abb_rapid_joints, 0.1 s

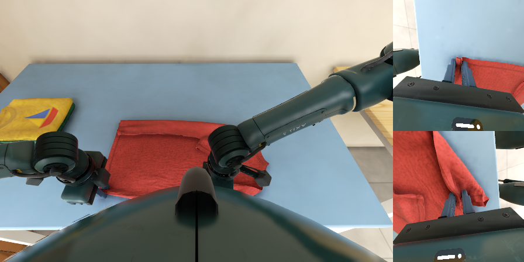R joints 90 21 -118 124 -107 67 23, 291 -58 797, 1 -1 -100, -99 13 -1, 16. L joints 60 70 -91 136 -121 78 -22, 285 251 794, 4 2 -100, 100 -3 4, 15. Torso joints 365. Base. Head 0 52. Camera 104 0 1286, 62 0 -79, 0 -100 0
T_ROB_R: MoveAbsJ [89.6,21.3,-118.2,123.5,-107.4,67.4,23.4], vmax, fine, tool0;
T_ROB_R: g_MoveTo 16.4;
T_ROB_L: MoveAbsJ [59.9,70.0,-91.3,135.9,-121.4,77.5,-21.8], vmax, fine, tool0;
T_ROB_L: g_MoveTo 15.3;
Set_torso [364.7];
Set_base [0.0,0.0,0.0];
Set_head [0.0,52.0];

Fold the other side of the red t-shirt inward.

T_ROB_R: MoveAbsJ [89.6,21.3,-118.2,123.8,-107.7,67.5,23.7], vmax, fine, tool0;
T_ROB_R: g_MoveTo 13.9;
T_ROB_L: MoveAbsJ [59.9,69.5,-91.2,135.0,-121.1,77.4,-22.3], vmax, fine, tool0;
T_ROB_L: g_MoveTo 12.9;
Set_base [-0.1,-0.2,0.0];
Set_head [0.2,52.0];
